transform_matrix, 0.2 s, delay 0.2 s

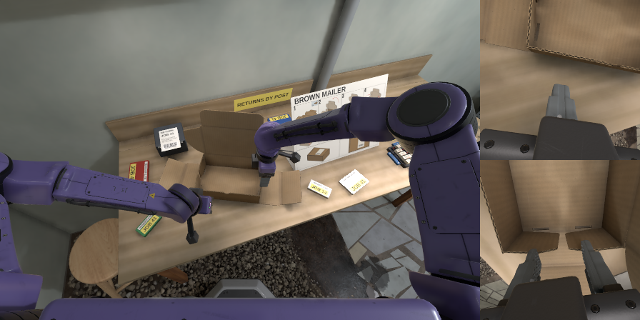R 509 -82 846, 0 0 -100, 100 3 0, 56. L 400 118 842, 37 -13 -92, -10 -99 10, 0. Base. Head 0 55. Camera 121 0 1496, 58 0 -82, 0 -100 0
right matrix: -0.028 1.000 -0.002 0.509 1.000 0.028 0.003 -0.082 0.003 -0.002 -1.000 0.846; gripper: 0.056
left matrix: 0.922 -0.105 0.372 0.400 -0.061 -0.990 -0.129 0.118 0.382 0.096 -0.919 0.842; gripper: 0.000
base: 0.000 0.000 0.000
head: 0.001 0.959

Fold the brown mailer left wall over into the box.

right matrix: -0.024 1.000 -0.003 0.506 1.000 0.024 -0.002 -0.082 -0.002 -0.003 -1.000 0.835; gripper: 0.058
left matrix: 0.973 -0.116 0.197 0.443 -0.075 -0.977 -0.202 0.236 0.216 0.182 -0.959 0.838
